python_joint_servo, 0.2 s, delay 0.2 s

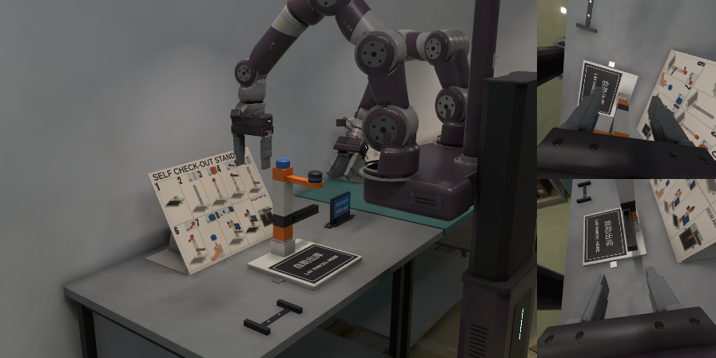R joints 18 23 55 76 -128 -59 -150, 413 -142 204, -3 72 -70, 100 2 -1, 55. L joints 14 10 19 108 0 43 -96, 398 271 324, 0 0 -100, 99 13 0, 67. Torso joints 819. Base. Camera -547 1308 676, 63 -73 -27, -76 -65 -1
right.servo_j([0.307, 0.396, 0.959, 1.332, -2.229, -1.021, -2.616])
right.gripper.move(0.055)
left.servo_j([0.236, 0.176, 0.327, 1.880, -0.007, 0.757, -1.672])
left.gripper.move(0.067)
torso.move(0.819)
base.move(0.000, 0.000, 0.000)

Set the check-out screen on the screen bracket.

right.servo_j([0.467, 0.734, 0.811, 1.043, -2.385, -1.140, -2.600])
right.gripper.move(0.051)
left.servo_j([0.235, 0.176, 0.326, 1.880, -0.008, 0.758, -1.670])
